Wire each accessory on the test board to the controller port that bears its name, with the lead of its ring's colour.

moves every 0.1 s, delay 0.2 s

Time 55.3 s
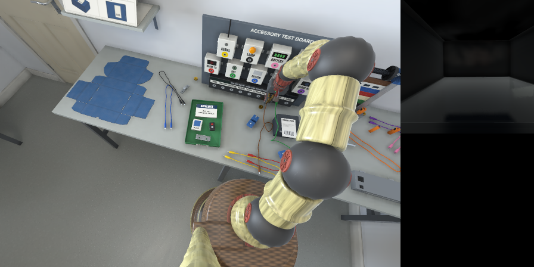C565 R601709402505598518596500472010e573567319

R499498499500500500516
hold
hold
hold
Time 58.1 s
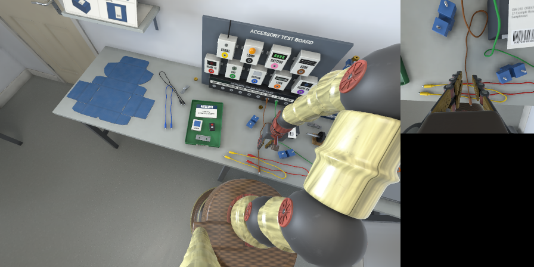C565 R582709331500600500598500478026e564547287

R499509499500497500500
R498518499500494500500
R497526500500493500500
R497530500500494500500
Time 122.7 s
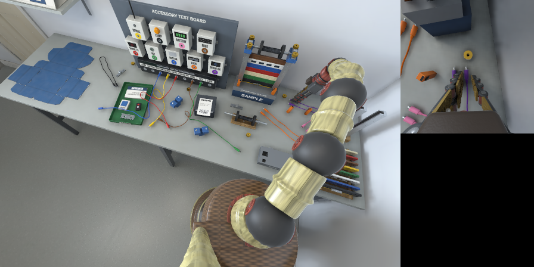C565 R651721412482598508544500590022e607608329

hold
R499500499500501500477
hold
R499500499501500500500
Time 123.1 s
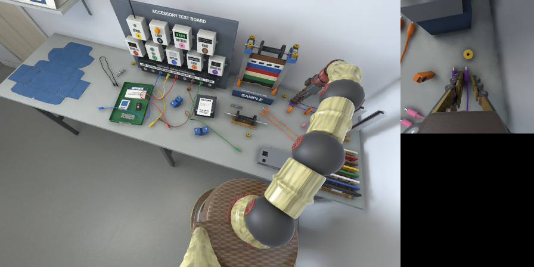C565 R651723413482598508544500590023e607609330

hold
hold
hold
hold
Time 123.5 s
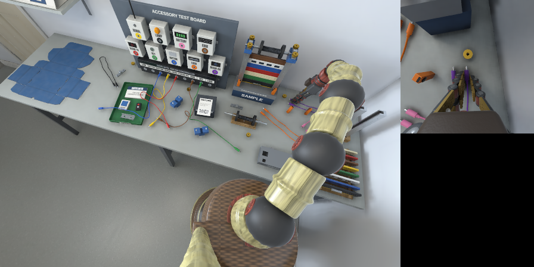C565 R651723413482598508544500590014e608609330

hold
hold
hold
R499489499
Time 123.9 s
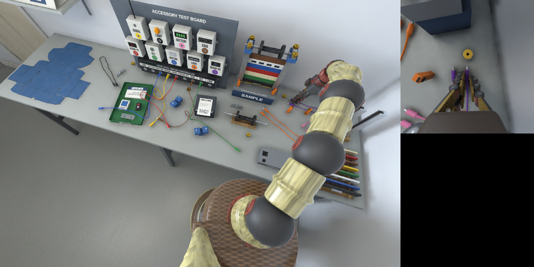C565 R651723413482598509544500590010e607609330

R500476499
R505460497500503499500
R511450494500506500500
R520445491500512501500
R529444489500518502500
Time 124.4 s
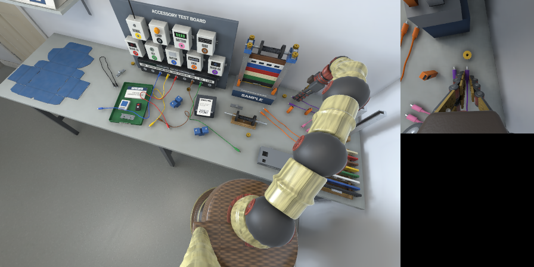C565 R651717412483598509544500590010e606603327

R532448488501522502500
R531452488501525502500
R528458488502526502500
R527462489502526502500
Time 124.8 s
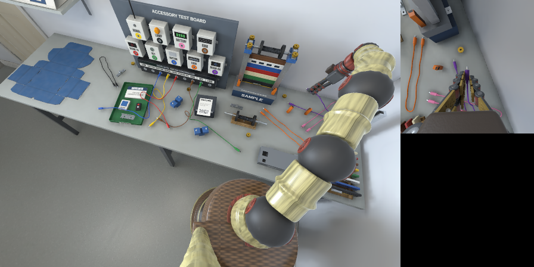C565 R663693408484598514565500576010e610592321

R526464490503526502500
R525465490503526501500
R524465491504526501500
R524465491504526501500
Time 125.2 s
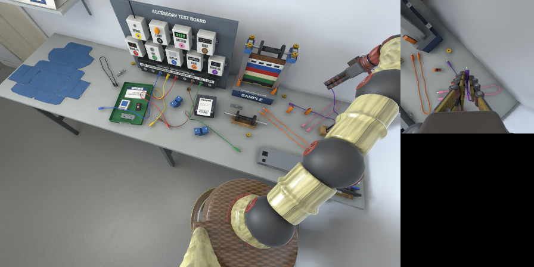C565 R673679405487597522586500550010e612584314

R524465491505526501500
R524465491506526500500
R523465492507525500500
R522464493508525499500
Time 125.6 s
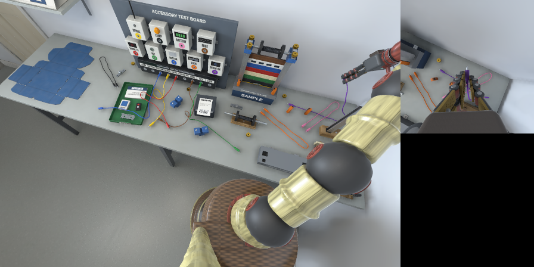C565 R684665401495595531599500515010e612576308

R522461493508525498500
R521458493509525497500
R520452493509523496500
R517447493509520495500
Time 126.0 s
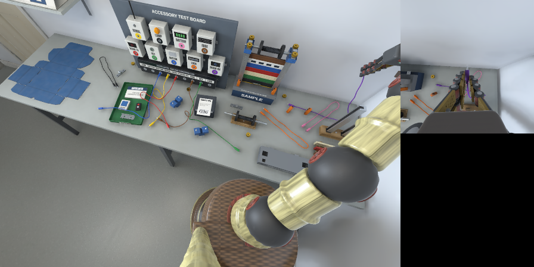C565 R694652399509591540598500478010e609568301

R512444495509515495500
R508445496508511495500
R504446497507507495500
R501447497507504495500
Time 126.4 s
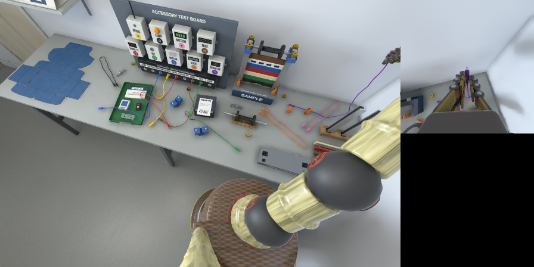C565 R703629396529583547585500447010e603558295

R499447497507502495500
R499446497506502495500
R499446497506502496500
R499447498506502496500
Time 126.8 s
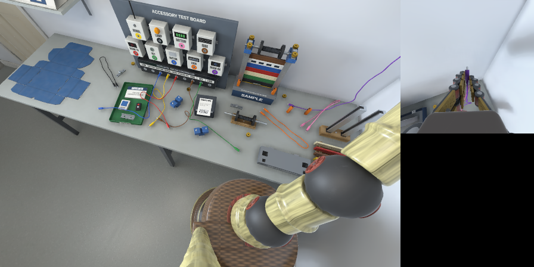C565 R705607395538576553581500441010e598551290

R499449497506502496500
R498449497505502496500
R497449496505502496500
R496450496505501496500
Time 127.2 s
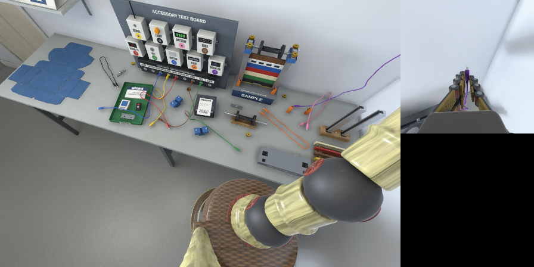C565 R705586395544569558579500439010e594546286

R495452496504501496500
R496452496504501497500
R495451496504501497500
R495452496503501497500
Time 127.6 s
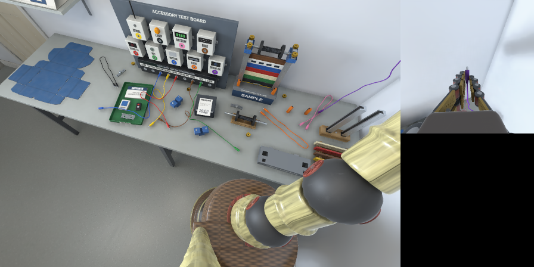C565 R704566394549562561578500437010e592543284

R495453495503501497500
R495455496504501497500
R496462496
R497472497502501498500
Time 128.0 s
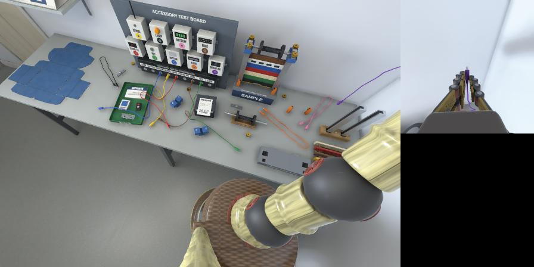C565 R703547393552558563577500436010e591542284

R498485498
hold
hold
hold
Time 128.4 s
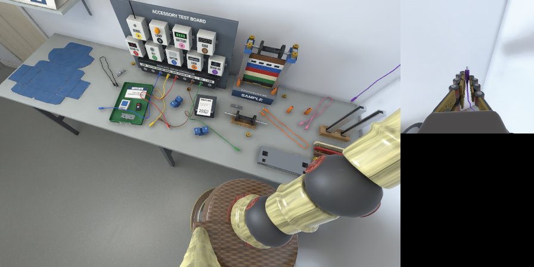C565 R702535392555554564576500435010e592542285

R498498498
hold
R498498497
hold
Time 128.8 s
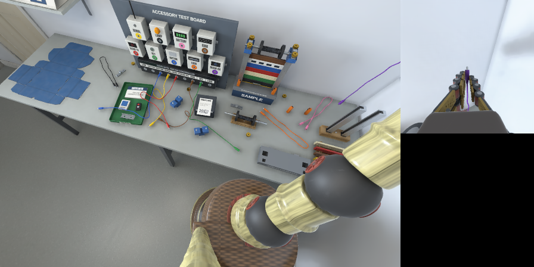C565 R702535392555554564576500435010e592542285

hold
hold
hold
R498498499
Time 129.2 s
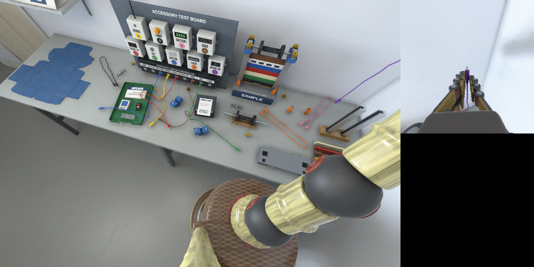C565 R702535392555554564576500435010e592542285

hold
hold
hold
hold
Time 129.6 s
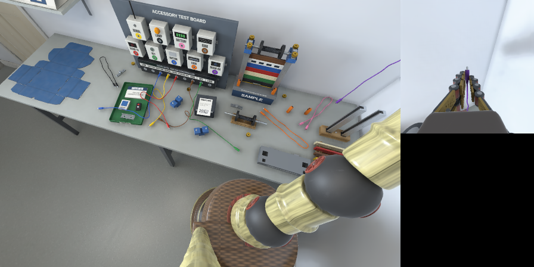C565 R702535392555554564576500435010e592542285

hold
hold
hold
hold
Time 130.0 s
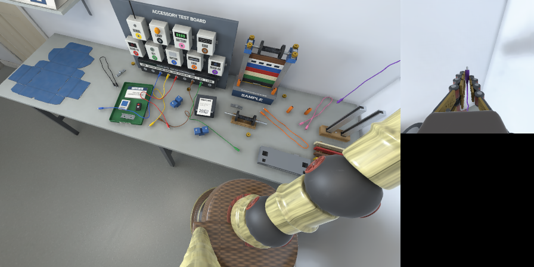C565 R702535392555554564576500435010e592542285

hold
hold
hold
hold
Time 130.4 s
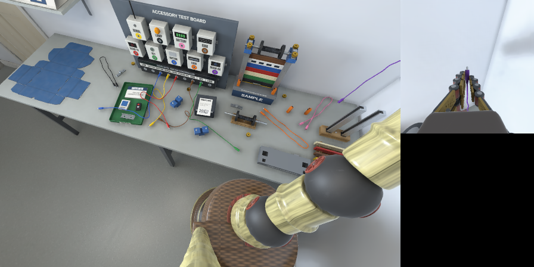C565 R702535392555554564576500435010e592542285

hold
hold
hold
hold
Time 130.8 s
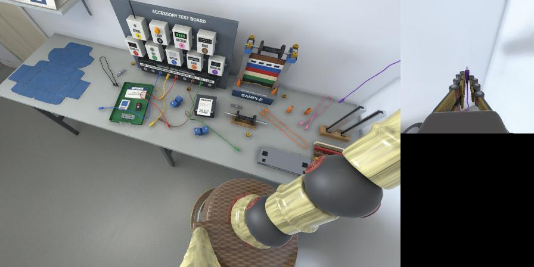C565 R702535392555554564576500435010e592542285

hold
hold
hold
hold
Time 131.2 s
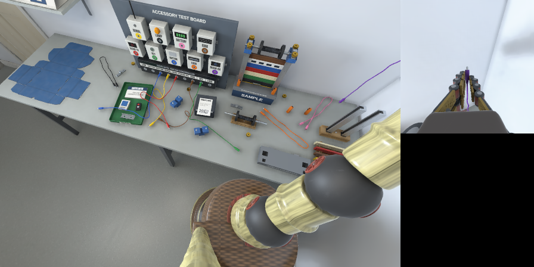C565 R702535392555554564576500435010e592542285

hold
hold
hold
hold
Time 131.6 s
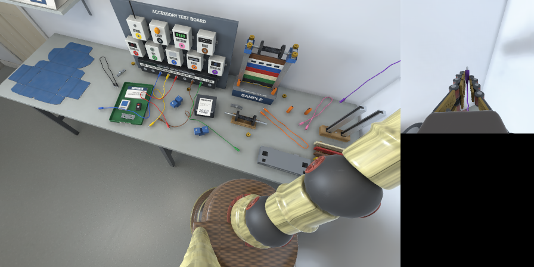C565 R702535392555554564576500435010e592542285

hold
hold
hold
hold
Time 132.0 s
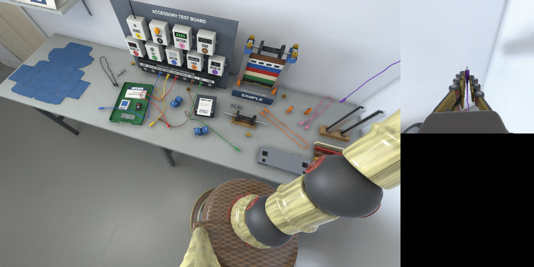C565 R702535392555554564576500435010e592542285

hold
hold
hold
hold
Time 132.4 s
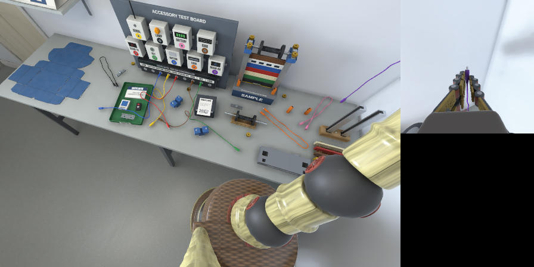C565 R702535392555554564576500435010e592542285

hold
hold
R490497496500499500500
R480497494500498501500
R466496491499496501500
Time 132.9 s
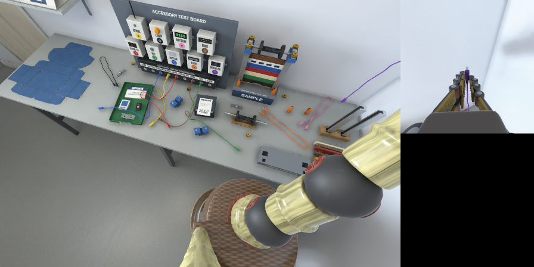C565 R702535392555554564576500435010e592542285

R455496488498495501500
R444498486497494502500
R438499485496494503500
R435499485496493503500
